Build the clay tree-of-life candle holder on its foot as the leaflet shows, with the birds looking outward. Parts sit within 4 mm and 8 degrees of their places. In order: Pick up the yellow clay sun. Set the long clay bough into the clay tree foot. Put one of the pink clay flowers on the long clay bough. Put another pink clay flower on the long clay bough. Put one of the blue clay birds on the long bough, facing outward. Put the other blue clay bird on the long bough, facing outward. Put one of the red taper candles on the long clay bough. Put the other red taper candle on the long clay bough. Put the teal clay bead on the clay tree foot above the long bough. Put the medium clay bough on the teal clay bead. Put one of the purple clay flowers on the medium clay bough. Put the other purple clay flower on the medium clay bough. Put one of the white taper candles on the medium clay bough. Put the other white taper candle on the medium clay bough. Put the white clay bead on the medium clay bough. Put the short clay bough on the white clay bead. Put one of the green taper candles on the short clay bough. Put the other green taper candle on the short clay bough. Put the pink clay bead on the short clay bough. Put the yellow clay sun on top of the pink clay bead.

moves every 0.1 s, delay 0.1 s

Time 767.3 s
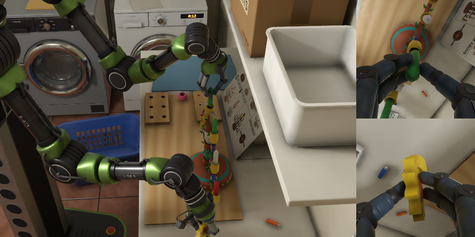C541 R519768429512599511429500571011t500485646i512512646m488514646e419730461 L529724536497600501592503540005t500512645i512489647m488489646e452720558

L499499501500500501500
L499500500500500503500
L499501500501500504500
L499503500
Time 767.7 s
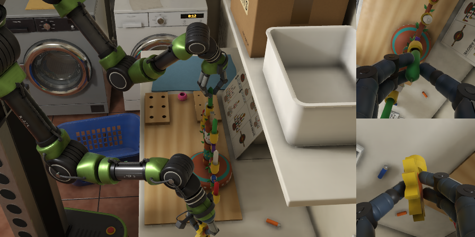C541 R519768429512599511429500571011t500485646i512512646m488514646e419730461 L529724536494600501592505540005t500512645i512490647m488489646e453719557

L499505501
L499507501
L499507501
L499507501
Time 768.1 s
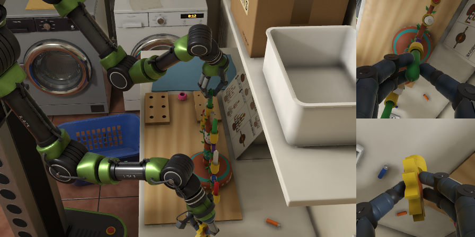C541 R519768429512599511429500571011t500485646i512512646m488514646e419730461 L529726536493600502592506540005t500512645i512490647m488489646e452719558

L499507501
L499507501
Rt500518493 L498507501
L498507501
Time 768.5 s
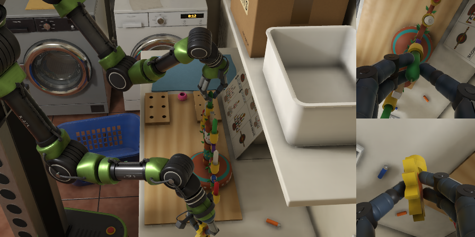C541 R519769429512599511429500571011t500485646i512511646m488514646e419730461 L529729536493600502592506540005t500512645i512490647m488489646e451720558

L498505501
hold
Rt500520491
hold
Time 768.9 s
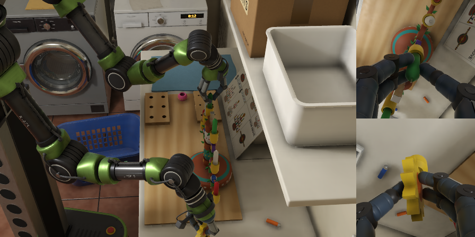C541 R519768429512599511429500571011t500484646i512511646m488514645e419730461 L529730536493600502592506540005t500512645i512490647m488489646e451721558

hold
Lt500496499i500506498m500503499
Lt500499500i500502500m500501500
Lt500501500i500499500m500499500
Lt500502500i500498500m500498500
Lt500503500i500496500m500496500
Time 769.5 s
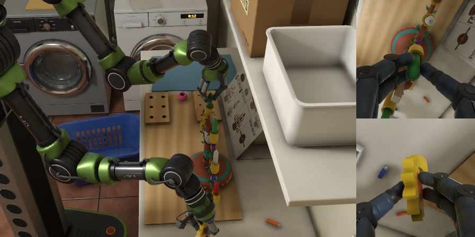C541 R519768429512599511429500571011t500484646i512511646m488514645e419730461 L529730536493600502592506540008t500513646i512488648m488488647e451721558

Lt500504500i500495500m500495500
Lt500512500i500485499m500486500
L499497501t500520500i500480499m500480500
L499491501t500525500i500475499m500475500
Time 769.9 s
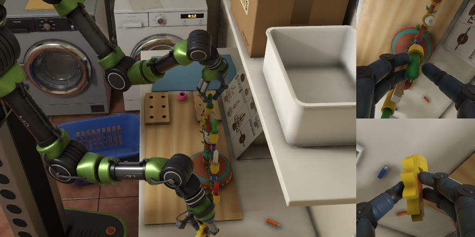C541 R519768429512599511429500571011t500484646i512511646m488514645e419730461 L529730536493600502592506540025t500522646i512479647m488479647e451721558

L499484501t500518500m500482500
L499480501
L498481503i500496500
L497489509499499499500
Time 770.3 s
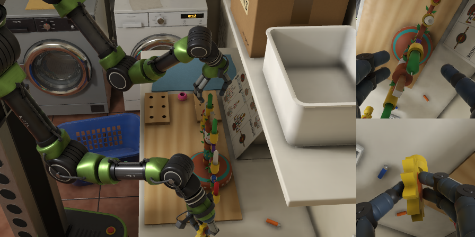C541 R519768429512599511429500571011t500484646i512511646m488514645e419730461 L529726536493600502592506540066t500542646i512459647m488459647e453719557

L494500518499498499500
L491515531499496499500
L488526543499495498500
L486534552498494498500
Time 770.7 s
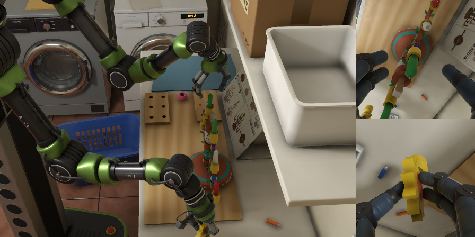C541 R519769429512599511429500571011t500484646i512511646m488514645e419730461 L528727542494600501591505542067t500543646i512458647m488458647e449722562

L484538557498494498500
L484540558498493498500
L484542558499493497500
L484543558499493497500
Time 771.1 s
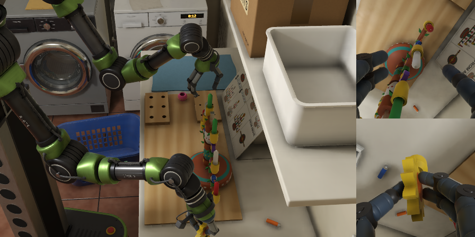C541 R519768429512599511429500571011t500484646i512511646m488514645e419730461 L523739560496600498587504548068t500543646i512458647m488458647e438730572

L484543557499493497500
L484543557498493497500
L484542557498493497500
L484543557498493497500
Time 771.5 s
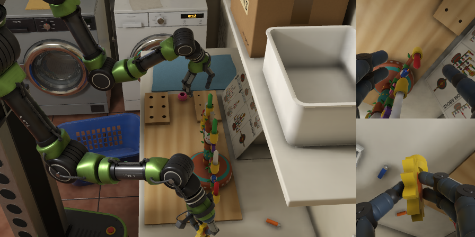C541 R519768429512599511429500571011t500484646i512511646m488514645e419730461 L519753578500600496584503555068t500543646i512458647m488458647e425735580

L484543557498493497500
L484543557499493497500
L484543557499493497500
L484543557499493497500
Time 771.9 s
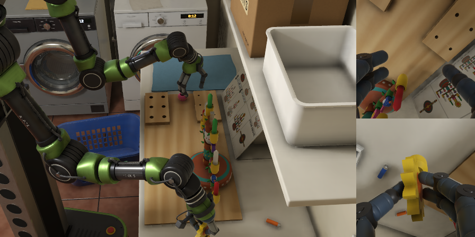C541 R519768429512599511429500571011t500484646i512511646m488514645e419730461 L514767596503600494579502561068t500543646i512458647m488458647e415738583

L484544557498493497500
L484544557498493497500
L484544556499493497500
L485542555499493497500
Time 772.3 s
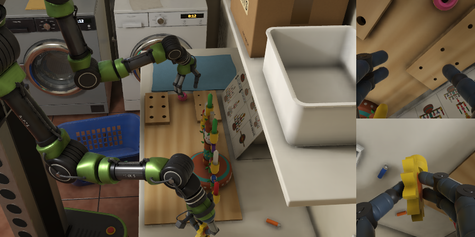C541 R519768429512599511429500571011t500484646i512511646m488514645e419730461 L510781615506599491574501567068t500543646i512458647m488458647e410738585

L485540552499493497500
L487533543499494497500
L490524532
L494514519500497499500
